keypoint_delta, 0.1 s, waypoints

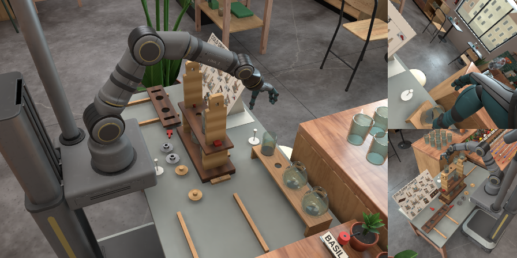R 227 736 942, 0 100 -1, 91 1 42, 74, tips 13 -4 105, 18 83 105, 3 82 105. Base. Camera 1011, -2 67 74, 100 3 0

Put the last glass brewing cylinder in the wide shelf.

R529535482517500484483500521t500500500i500500500m500500500 B500500500
